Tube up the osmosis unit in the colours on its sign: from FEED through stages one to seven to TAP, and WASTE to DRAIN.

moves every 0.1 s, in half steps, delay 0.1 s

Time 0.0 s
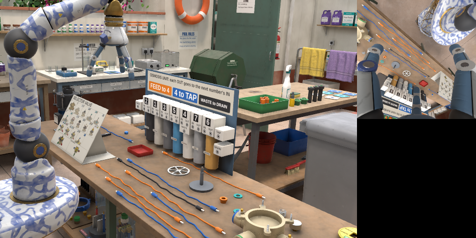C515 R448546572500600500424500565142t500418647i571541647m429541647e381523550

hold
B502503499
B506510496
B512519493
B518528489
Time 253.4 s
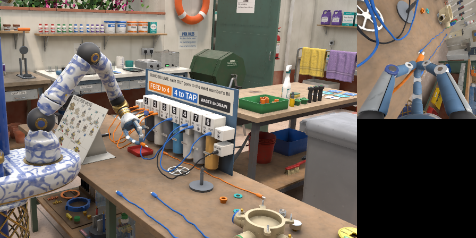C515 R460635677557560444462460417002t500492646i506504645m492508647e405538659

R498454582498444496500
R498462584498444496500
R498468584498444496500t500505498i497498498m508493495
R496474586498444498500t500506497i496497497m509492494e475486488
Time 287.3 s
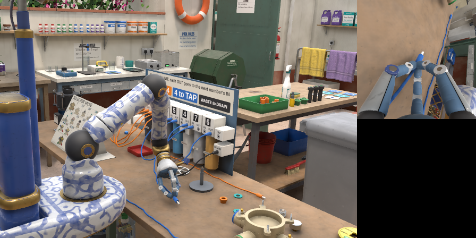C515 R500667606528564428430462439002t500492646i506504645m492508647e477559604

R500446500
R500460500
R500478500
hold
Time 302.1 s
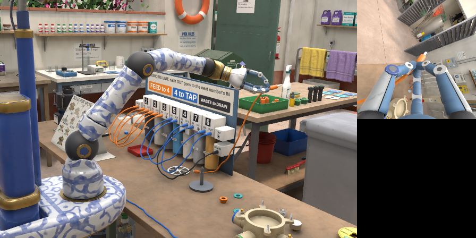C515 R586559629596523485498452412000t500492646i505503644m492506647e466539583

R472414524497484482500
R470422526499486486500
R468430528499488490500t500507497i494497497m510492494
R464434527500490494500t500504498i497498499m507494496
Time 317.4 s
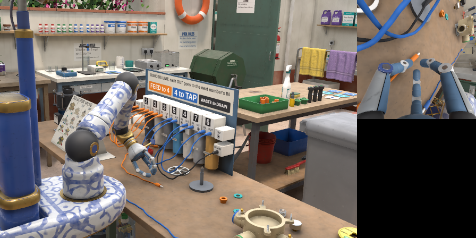C515 R475668653562564455476461411019t500483646i515509647m485509647e451566630

R504512496
R509526493500500498500
R511532489
R511532489
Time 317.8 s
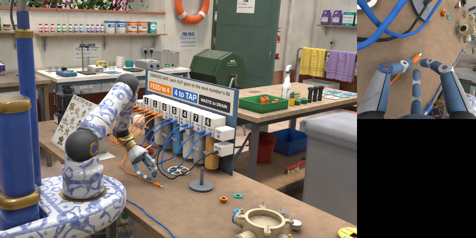C515 R476673652563564455476462411019t500483646i515509647m485509647e451568631

R509528491
R506522494
R504516496
R504516498t500502500i497498500m502498500
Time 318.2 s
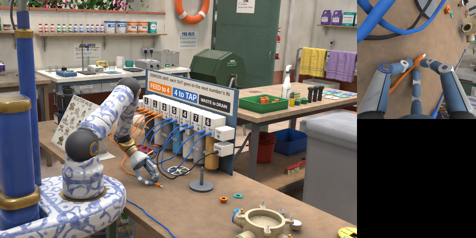C515 R478678650563564455475462411018t500483646i515509647m485509647e452571633

R502514498t500504501i496497500m504497500
R500514498i495497500
Rt500501502i495497500m502496501
Rt500501502i499500500m502496501
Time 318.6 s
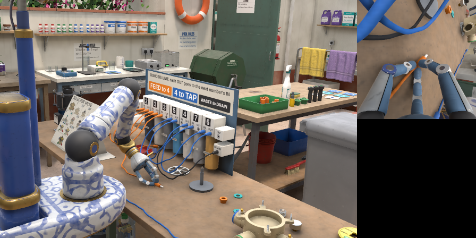C515 R478678651563564456475462411008t500491645i512507648m491509646e452572633

Rt500502502m503495500
Rt500503501m504495500
Rt500499501i497498499m501496499
R502506494t500502498i492495496m506493496
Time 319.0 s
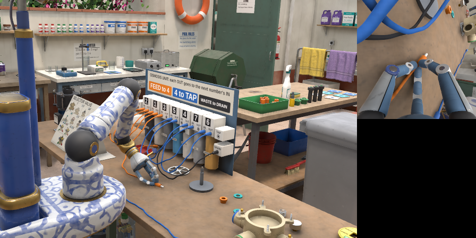C515 R478678651563564456475462411005t500493646i512507648m492509648e452572633

R502494494t500504497i489494495m508491494
R502476496t500505498
R500454498
R500440500i494496497
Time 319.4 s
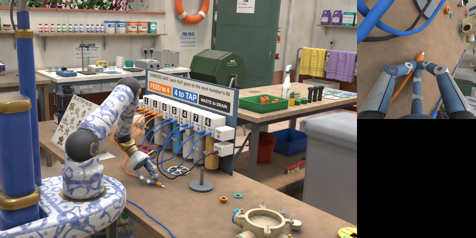C515 R478674650563564456476462411001t500492646i506504645m492508648e452568631

R500436498500500500500t500505498i496497498m507493495
R500440498t500504498i497498498m506493496
R500452500
R500466500
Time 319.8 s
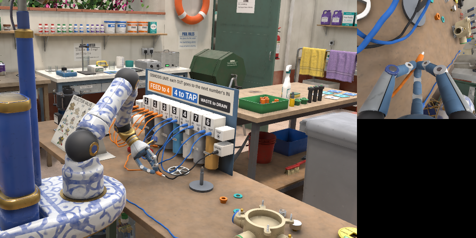C515 R478661650563564456476462411002t500492647i506504645m492508648e451559626

R500482500
R500492500
hold
hold
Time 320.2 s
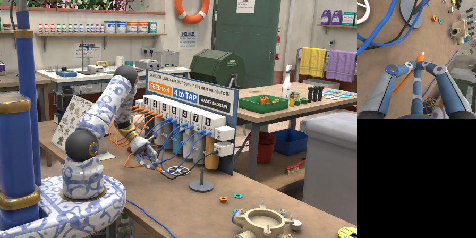C515 R478659650563564456476462411002t500492647i506504645m492508648e451558625

R499492490
R499482480
R500474470
R501470464
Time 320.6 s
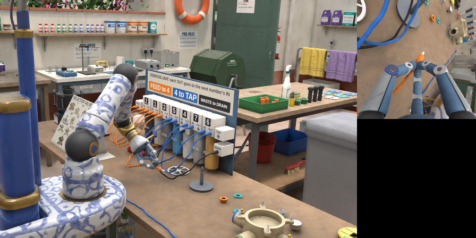C515 R478656646563564456476462411002t500492647i506504645m492508648e450554622

R499466460
R499464458
R501464458
R501464460
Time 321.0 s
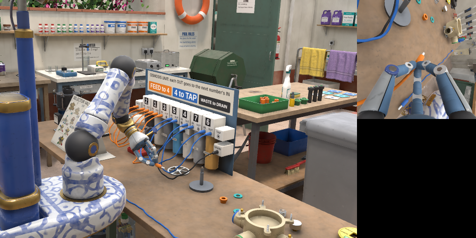C515 R478649638563564456476462411002t500492647i506504645m492508648e449546614

R499464460
R499464460
R501464460
R501466460
